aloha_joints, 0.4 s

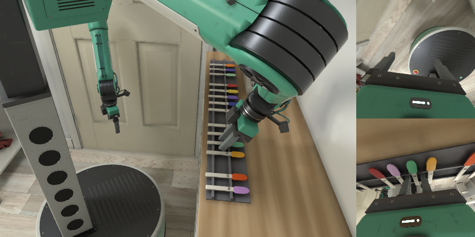R joints 57 73 -101 106 95 -62 60, 327 -388 861, -38 27 -88, -57 -82 -1, 27. L joints 27 33 -121 76 14 -36 104, 175 252 526, 0 0 -100, -2 -100 0, 110. Torso joints 797. Camera -77 -839 1412, 39 68 -62, 88 -48 1
[0.478, 0.568, -2.117, 1.331, 0.241, -0.634, 1.818, 1.00, 0.989, 1.276, -1.771, 1.854, 1.666, -1.082, 1.055, 0.24, 0.797]

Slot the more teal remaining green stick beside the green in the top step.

[0.478, 0.567, -2.117, 1.331, 0.242, -0.634, 1.818, 1.00, 0.989, 1.274, -1.770, 1.850, 1.668, -1.082, 1.054, 0.07, 0.797]
